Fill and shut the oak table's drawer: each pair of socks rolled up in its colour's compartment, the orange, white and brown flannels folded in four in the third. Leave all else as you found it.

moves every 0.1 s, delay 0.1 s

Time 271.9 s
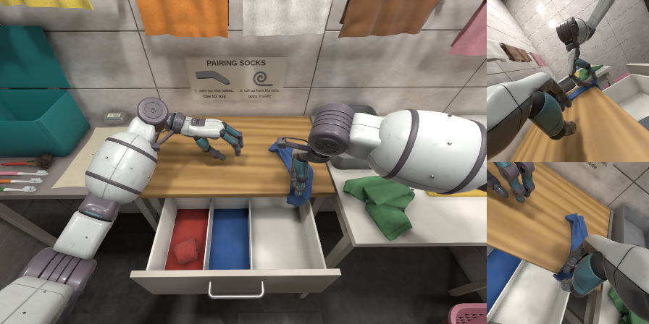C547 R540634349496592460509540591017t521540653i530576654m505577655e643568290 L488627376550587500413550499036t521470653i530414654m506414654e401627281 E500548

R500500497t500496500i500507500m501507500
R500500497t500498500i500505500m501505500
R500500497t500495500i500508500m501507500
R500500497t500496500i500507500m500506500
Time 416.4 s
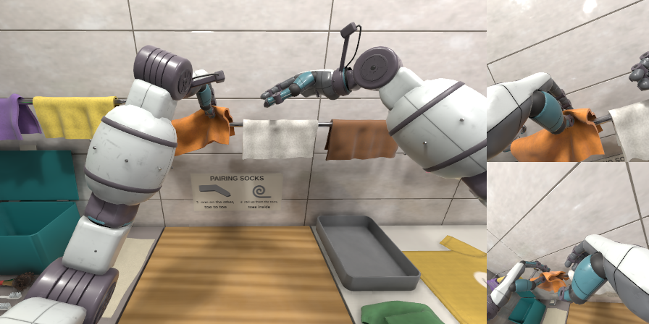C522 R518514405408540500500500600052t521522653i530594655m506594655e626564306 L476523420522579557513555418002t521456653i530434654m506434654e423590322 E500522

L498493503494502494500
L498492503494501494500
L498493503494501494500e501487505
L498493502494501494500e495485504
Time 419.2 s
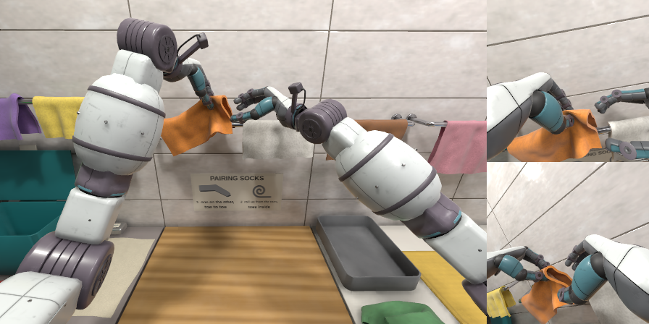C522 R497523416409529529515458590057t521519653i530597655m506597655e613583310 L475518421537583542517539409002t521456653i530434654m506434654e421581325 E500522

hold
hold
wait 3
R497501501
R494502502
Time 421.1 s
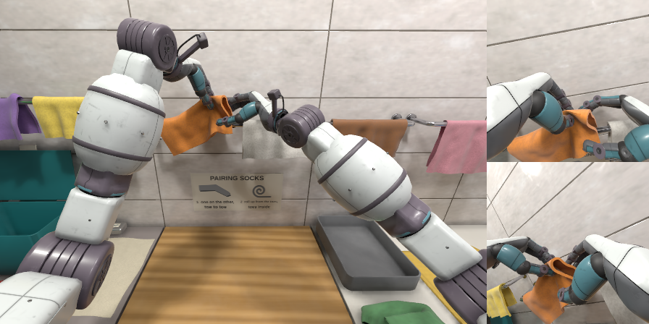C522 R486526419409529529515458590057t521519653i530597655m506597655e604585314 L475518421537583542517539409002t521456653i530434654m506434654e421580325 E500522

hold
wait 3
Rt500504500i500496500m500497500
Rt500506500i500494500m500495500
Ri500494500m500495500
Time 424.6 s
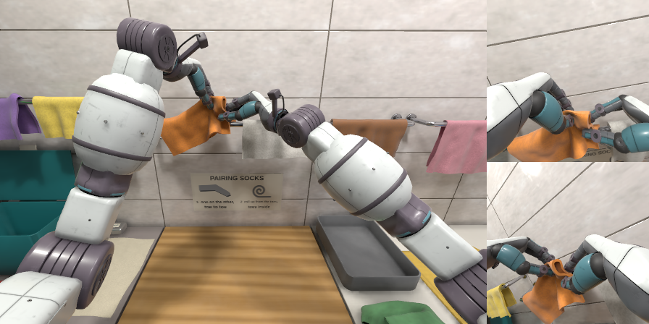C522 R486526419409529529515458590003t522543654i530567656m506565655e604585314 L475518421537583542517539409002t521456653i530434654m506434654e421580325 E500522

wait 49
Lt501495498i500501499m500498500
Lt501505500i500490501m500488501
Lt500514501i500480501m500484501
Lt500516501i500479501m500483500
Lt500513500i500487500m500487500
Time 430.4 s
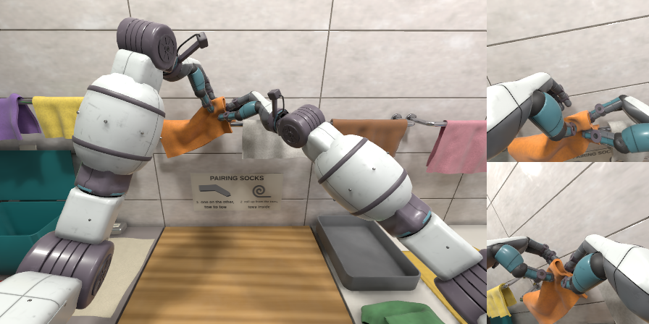C522 R486526419409529529515458590003t522543654i530567656m506566655e604585314 L475518421537583542517539409042t521473653i530412655m506411654e421580325 E500522

Lt500499500
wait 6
L498496498t500502500i500498500m500498500
L496492496
L494486493
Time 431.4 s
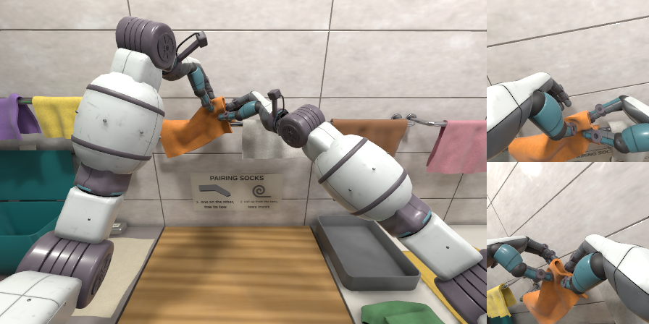C522 R486526419409529529515458590003t522543654i530567656m506566655e604585314 L474516420537583542517539409044t521474653i530410655m506410654e421579325 E500522

L492483491i500499500m500499500
L490482490500501498500t500504500i500496500m500496500
L488484490499503497500
L486487490499505495500
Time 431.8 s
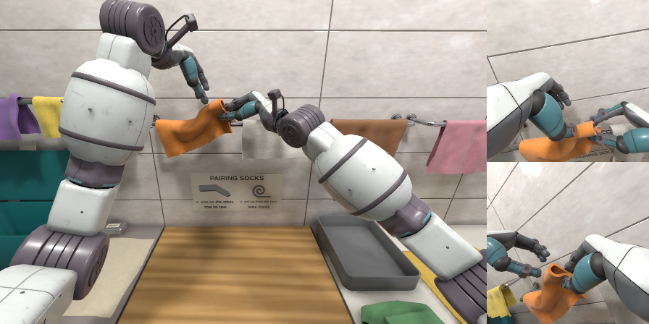C522 R486526419409529529515458590003t522543654i530567656m506566655e604585314 L470510417539582541516538409050t521477653i530407655m506406654e419576326 E500522

L485488491499507493500
L484491492498508492500
L482491492498508491500
L482492491498509491500
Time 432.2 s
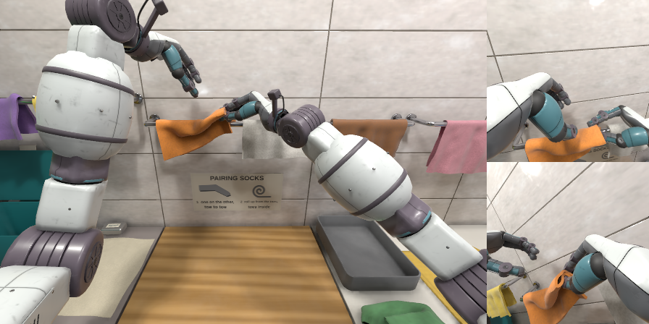C522 R486526419409529529515458590003t522543654i530567656m506566655e604585314 L464505412552578535510535407052t521478653i530406655m506405654e417576325 E500522

L482492491498509491500
L483492492499509491500
L484493492499508491500
L487494493498507492500
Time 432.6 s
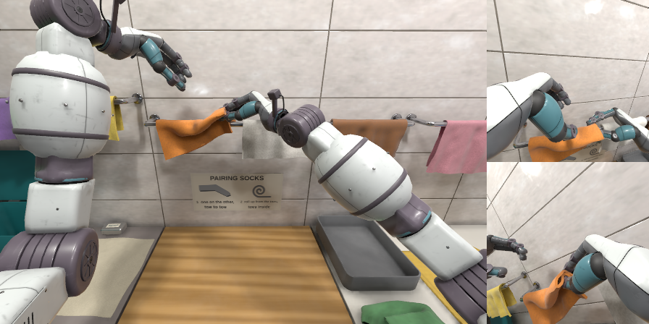C522 R486526419409529529515458590003t522543654i530567656m506566655e604585314 L458501408566570526502532405052t521478653i530406655m506405654e416577324 E500522

L490495495499505494500
L495497498
hold
L500500500
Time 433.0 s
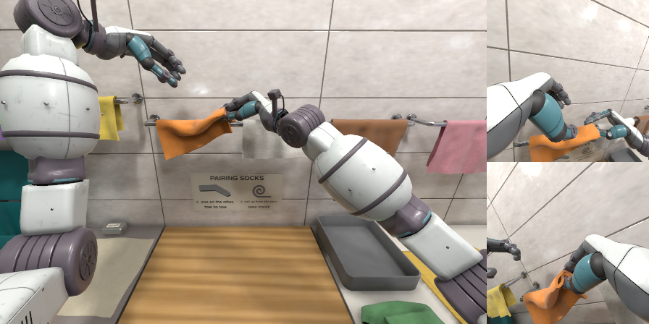C522 R486526419409529529515458590003t522543654i530567656m506566655e604585314 L455500407571567522500531405052t521478653i530406655m506405654e415577324 E500522

hold
hold
hold
hold
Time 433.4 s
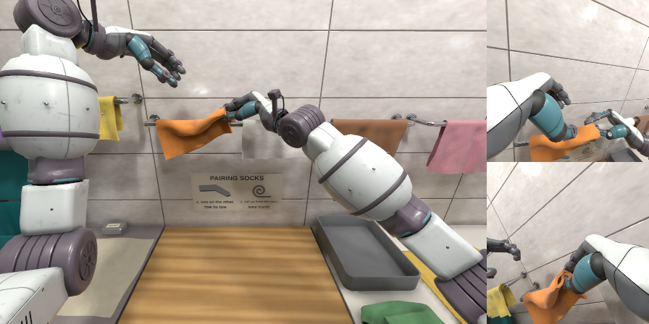C522 R486526419409529529515458590003t522543654i530567656m506566655e604585314 L455500407571567522500531405052t521478653i530406655m506405654e415577324 E500522

hold
hold
hold
hold
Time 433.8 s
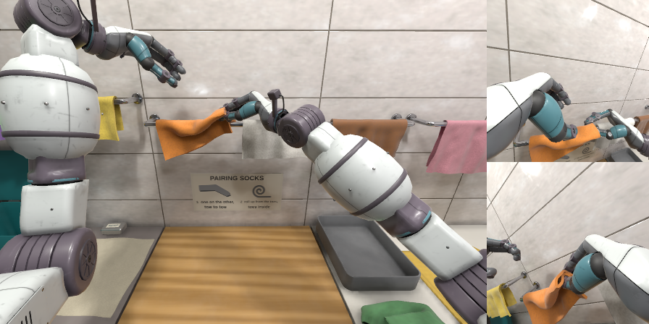C522 R486526419409529529515458590003t522543654i530567656m506566655e604585314 L455500407571567522500531405052t521478653i530406655m506405654e415577324 E500522

hold
hold
hold
hold
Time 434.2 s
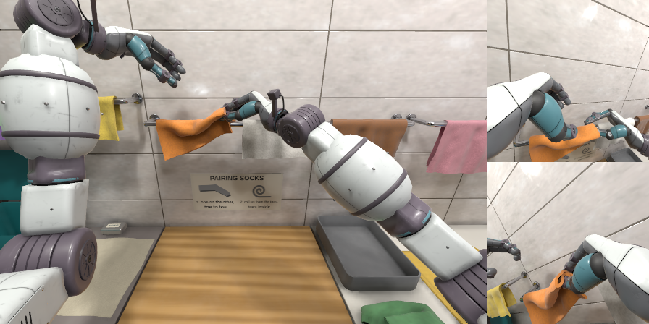C522 R486526419409529529515458590003t522543654i530567656m506566655e604585314 L455500407571567522500531405052t521478653i530406655m506405654e415577324 E500522

hold
hold
hold
hold
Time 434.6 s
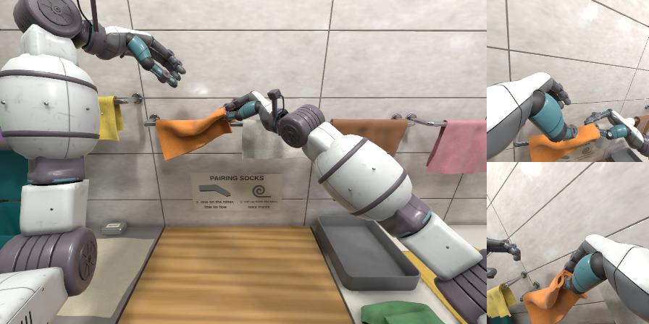C522 R486526419409529529515458590003t522543654i530567656m506566655e604585314 L455500407571567522500531405052t521478653i530406655m506405654e415577324 E500522

hold
hold
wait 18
R499496497
R497491494
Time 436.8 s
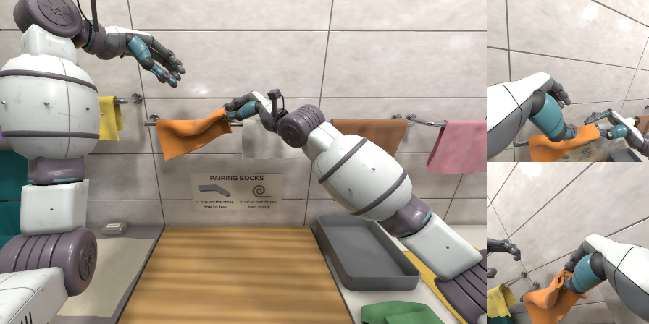C522 R486526419409529529515458590003t522543654i530567656m506566655e604584314 L455500407571567522500531405052t521478653i530406655m506405654e415577324 E500522

R496486490499500498500
R495484487498499496500
R495485485497497493500
R494489484496496491500
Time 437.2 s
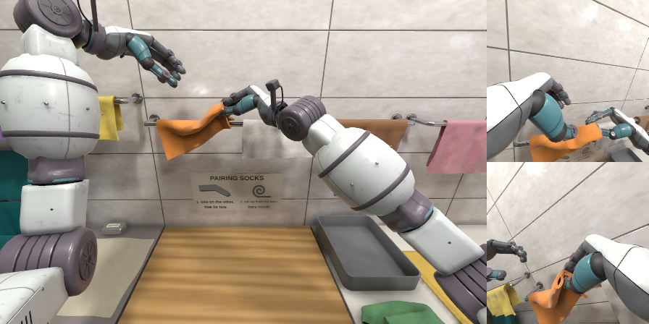C522 R484521415410533527512459591003t522543654i530567656m506566655e605579315 L455500407571567522500531405052t521478653i530406655m506405654e415577324 E500522

R494490484495495489500
R494491484494495488500
R495491484493495488500e504464505
R494492484493495488500e502465505
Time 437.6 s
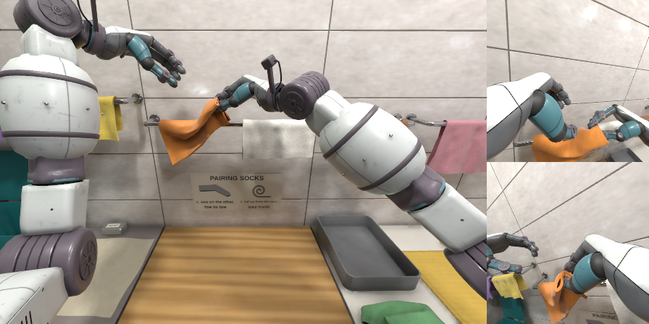C522 R482517407415550517499467594003t521542654i530566656m506565655e607566318 L455500407571567522500531405052t521478653i530406655m506405654e415577324 E500522

R494491484494494488500
R494492484494494488500
R495492484495494487500
R496494483496494487500
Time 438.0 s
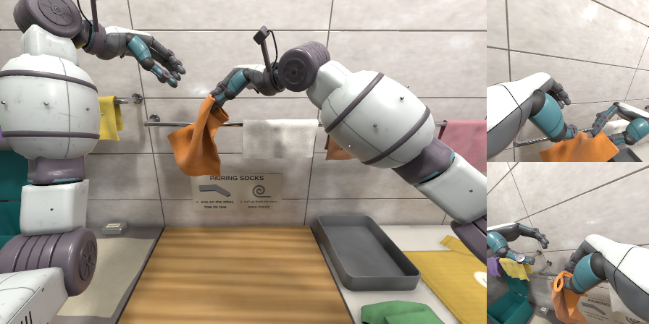C522 R480515400423563507488475596003t521542654i530566656m506565655e605553320 L455500407571567522500531405052t521478653i530406655m506405654e415577324 E500522

R497497483497494488500
R498501483498493488500
R499503483499492488500
R499504482500492488500
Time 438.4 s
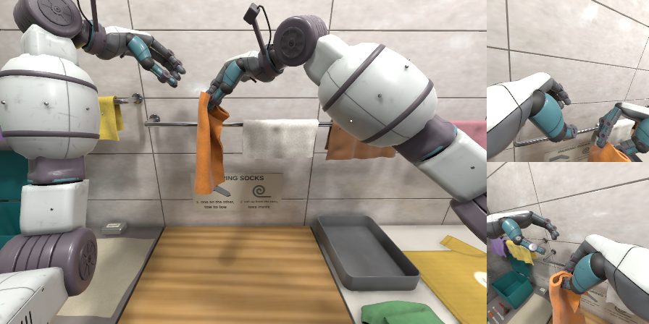C522 R479515392435576498475481595003t522542655i530565655m506565655e604546321 L455500407571567522500531405052t521478653i530406655m506405654e415577324 E500522

R499504482500492488500
R499504482500492488500
R499504482500492488500
R499505482500492488500
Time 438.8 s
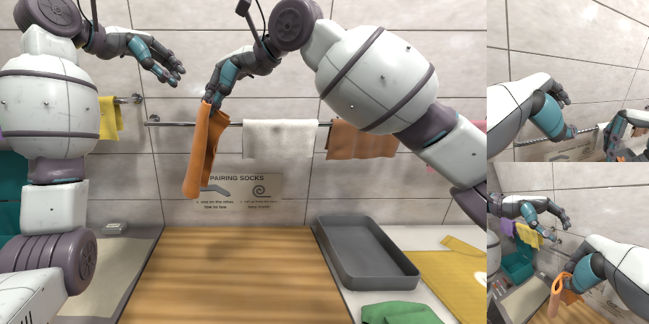C522 R479517385449586492462486591003t522542655i530565655m506565655e602541321 L455500407571567522500531405052t521478653i530406655m506405654e415577324 E500522

R500505482500491489500e497486500
R502506482501491490500
R504509482502490491500
R506511481502489491500
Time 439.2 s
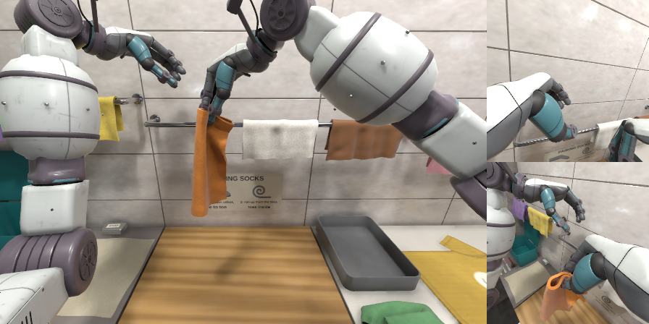C522 R481522376466593487447492585003t522541655i530565655m506565654e602537322 L455500407571567522500531405052t521478653i530406655m506405654e415577324 E500522

R507512482503489492500
R508512482504489492500
R508513482504489493500
R507513481503488493500
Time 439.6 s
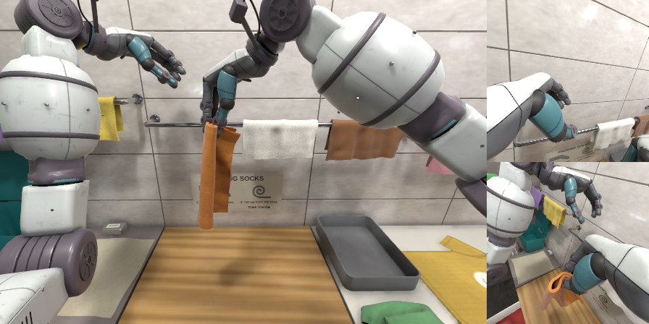C522 R484527368479597489434494575003t522541655i530565655m506564654e604538320 L455500407571567522500531405052t521478653i530406655m506405654e415577324 E500522

R507514481503488493500
R508514481503489492500
R509514482503489493500
R509514482503489494500
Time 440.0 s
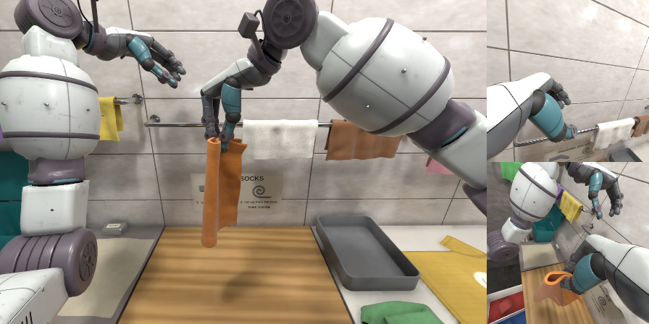C522 R488532361490599491423498564003t523541655i530565655m506564654e607540319 L455500407571567522500531405052t521478653i530406655m506405654e415577324 E500522

R510515483503489496500e510505495
R511516485502490497500
R512517487501491498500
R512518487501491499500
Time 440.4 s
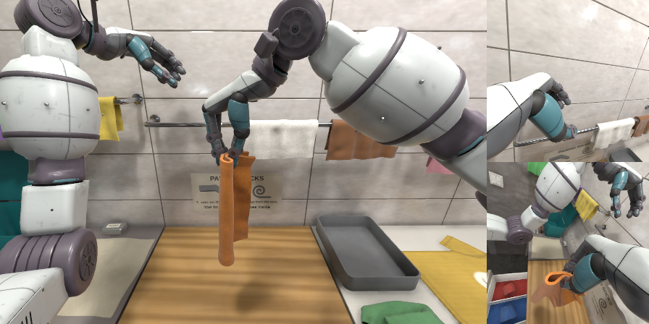C522 R493540354497600494414500550003t523541655i530565655m506564654e612544317 L455500407571567522500531405052t521478653i530406655m506405654e415577324 E500522

R512518488501491499500
R512518487501491499500
R512518487501491499500
R513518487501491499500
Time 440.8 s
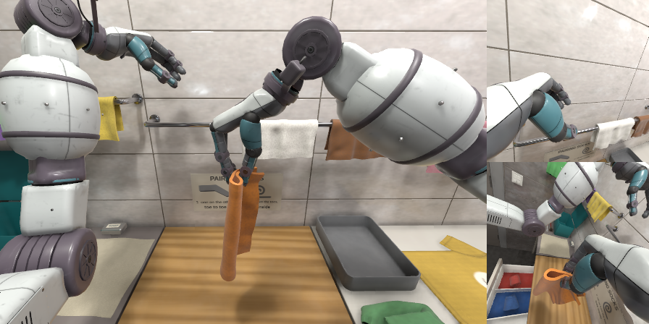C522 R497546349498600496408500540003t523542655i530565655m506564654e618550313 L455500407571567522500531405052t521478653i530406655m506405654e415577324 E500522

R513518487501490499500
R513518487501491499500
R512518487501491499500
R512517488501491499500
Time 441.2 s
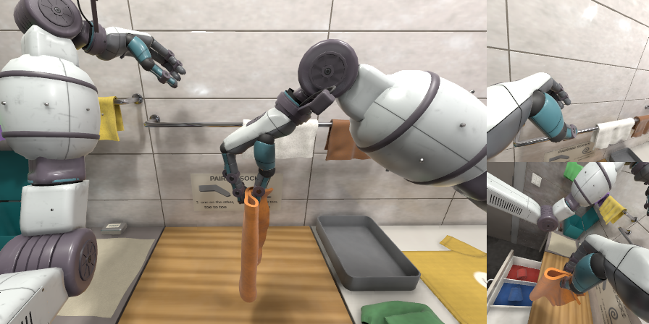C522 R503554343500600499404500528003t524542655i530565655m506564654e623556309 L455500407571567522500531405052t521478653i530406655m506405654e415577324 E500522

R510514489501492499500
R507511492500495500500e508504493
hold
hold
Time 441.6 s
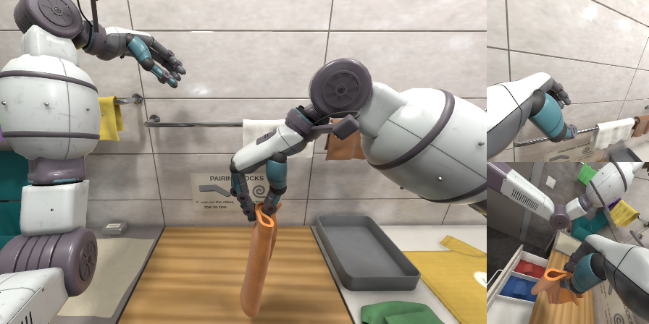C522 R507560340500600500402500519003t524542655i530565655m506564654e627559306 L455500407571567522500531405052t521478653i530406655m506405654e415577324 E500522

R500500500500499499500
hold
hold
hold
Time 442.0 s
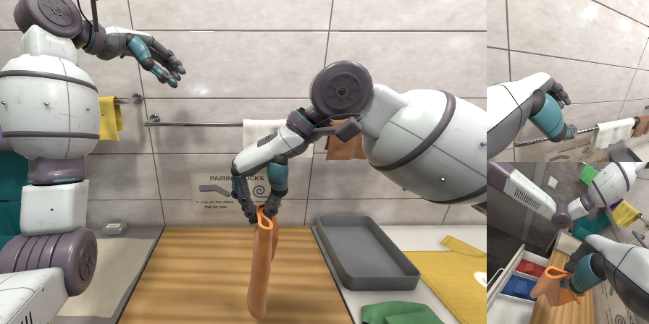C522 R507560340501600500402501518003t524542655i530565655m506564654e627559306 L455500407571567522500531405052t521478653i530406655m506405654e415577324 E500522

hold
hold
hold
hold
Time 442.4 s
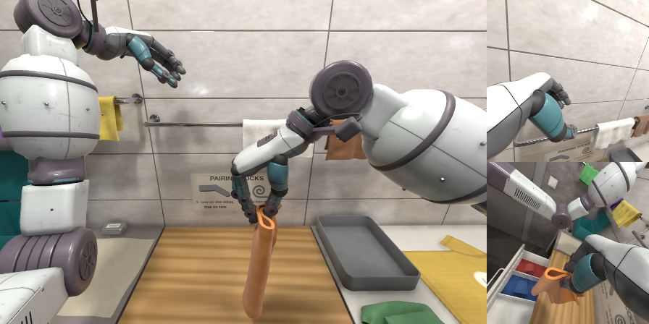C522 R507560340501600500402501518003t524542655i530565655m506564654e627559306 L455500407571567522500531405052t521478653i530406655m506405654e415577324 E500522

hold
hold
hold
hold
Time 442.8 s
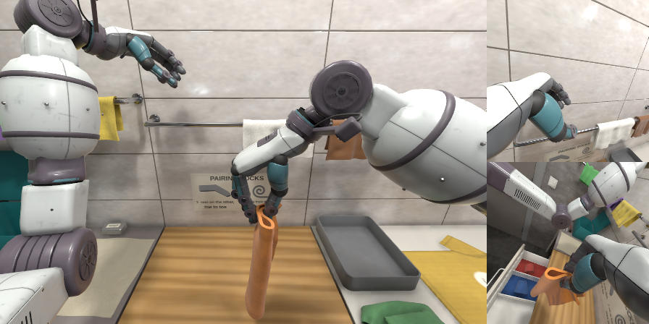C522 R507560340501600500402501518003t524542655i530565655m506564654e627559306 L455500407571567522500531405052t521478653i530406655m506405654e415577324 E500522

hold
hold
hold
hold
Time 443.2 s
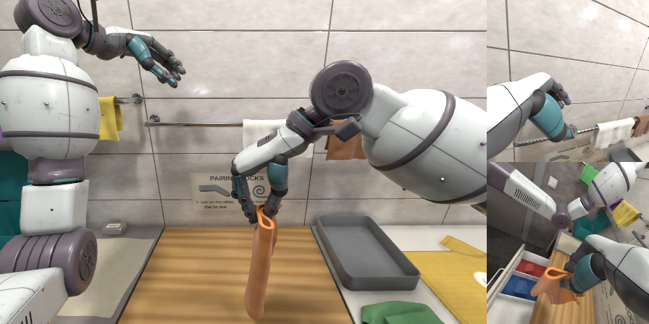C522 R507560340501600500402501518003t524542655i530565655m506564654e627559306 L455500407571567522500531405052t521478653i530406655m506405654e415577324 E500522

hold
hold
hold
hold
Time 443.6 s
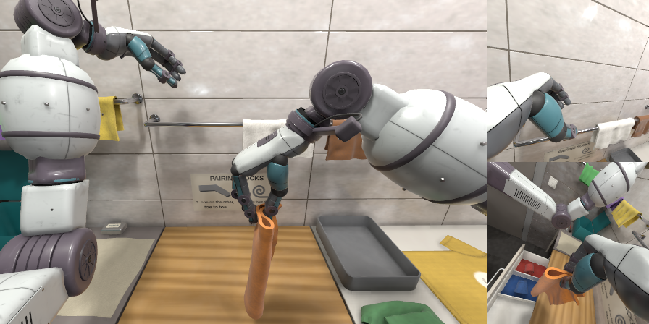C522 R507560340501600500402501518003t524542655i530565655m506564654e627559306 L455500407571567522500531405052t521478653i530406655m506405654e415577324 E500522

hold
hold
hold
hold
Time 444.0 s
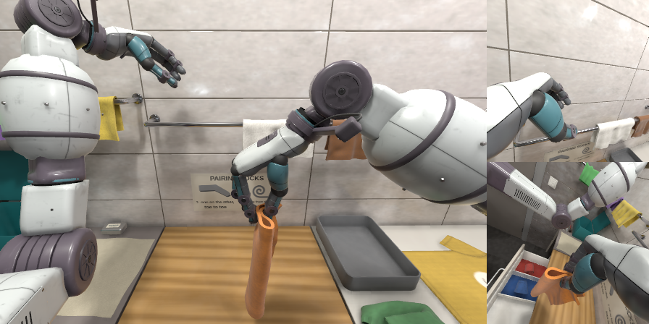C522 R507560340501600500402501518003t524542655i530565655m506564654e627559306 L455500407571567522500531405052t521478653i530406655m506405654e415577324 E500522

hold
E500508
E500532
E500564
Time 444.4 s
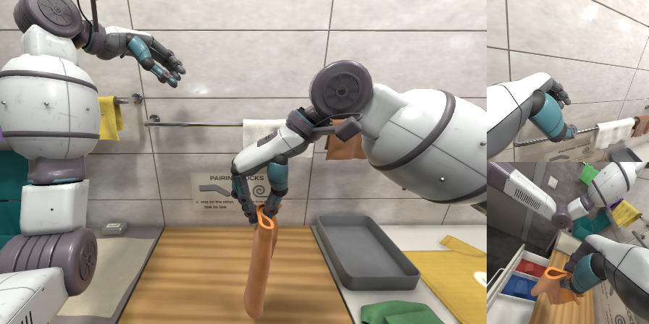C523 R507559340501600500402501518003t524542655i530565655m506564654e627558306 L455499407571567522500531405052t521478653i530406655m506405654e415576324 E500524

E500592
E500601
E500589
E500558
